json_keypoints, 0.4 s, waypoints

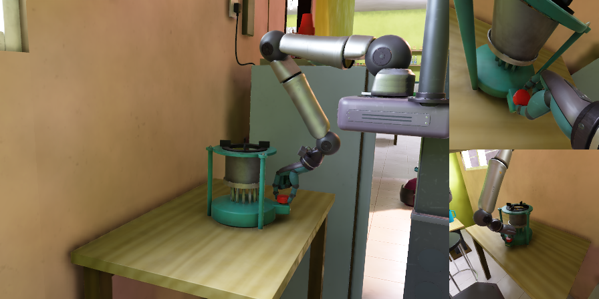R 364 -62 76, 9 18 -98, 98 -20 6, 21, tips 13 21 124, 15 69 126, 7 45 62, -10 42 56, -22 41 51. Base. Camera -120 1161 470, 50 -85 -18, -86 -51 2
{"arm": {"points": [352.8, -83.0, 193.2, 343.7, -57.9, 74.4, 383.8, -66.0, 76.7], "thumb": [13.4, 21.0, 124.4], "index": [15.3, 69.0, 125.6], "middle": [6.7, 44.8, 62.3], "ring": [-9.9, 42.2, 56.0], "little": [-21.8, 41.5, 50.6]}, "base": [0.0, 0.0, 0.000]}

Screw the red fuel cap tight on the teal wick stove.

{"arm": {"points": [323.0, -87.1, 185.1, 354.6, -52.7, 73.8, 371.1, -72.3, 75.4], "thumb": [19.3, 45.0, 118.4], "index": [18.3, 47.1, 118.6], "middle": [6.6, 44.8, 62.2], "ring": [-10.0, 42.4, 55.8], "little": [-21.2, 41.0, 50.9]}}
